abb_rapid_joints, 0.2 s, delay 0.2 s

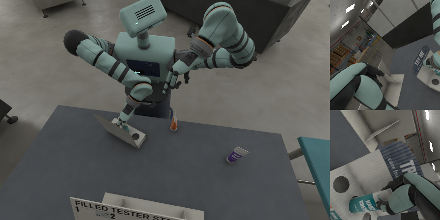R joints 144 27 -109 101 128 -108 143, 486 -18 118, 0 -35 -94, 93 -34 12, 4, tips 13 31 105, 18 47 106, 3 48 105. L joints 130 83 -64 92 146 -99 41, 480 205 392, 11 -9 -99, -76 64 -14, 62, tips 12 11 103, 15 -89 104, 4 -39 80. Torso joints 167. Base. Camera 813 207 735, -57 -6 -82, -14 99 3
T_ROB_R: MoveAbsJ [143.7,27.3,-108.9,101.2,127.8,-108.3,142.5], vmax, fine, tool0;
T_ROB_R: g_MoveTo 4.1;
T_ROB_R: Set_thumb [12.6,30.6,104.5];
T_ROB_R: Set_index [18.2,47.0,105.7];
T_ROB_R: Set_middle [3.4,47.5,104.9];
T_ROB_L: MoveAbsJ [130.1,82.8,-64.1,92.3,146.3,-99.1,40.8], vmax, fine, tool0;
T_ROB_L: g_MoveTo 61.5;
T_ROB_L: Set_thumb [12.4,10.5,103.2];
T_ROB_L: Set_index [15.0,-88.6,104.2];
T_ROB_L: Set_middle [4.4,-38.6,79.6];
Set_torso [167.2];
Set_base [0.0,0.0,0.0];

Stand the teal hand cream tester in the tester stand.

T_ROB_R: g_MoveTo 0.0;
T_ROB_R: Set_thumb [14.6,44.0,100.0];
T_ROB_R: Set_index [16.8,37.5,101.6];
T_ROB_R: Set_middle [3.4,43.5,102.9];
T_ROB_L: g_MoveTo 80.6;
T_ROB_L: Set_thumb [13.0,10.0,103.8];
T_ROB_L: Set_index [16.7,-89.5,104.0];
T_ROB_L: Set_middle [3.1,-89.2,105.5];
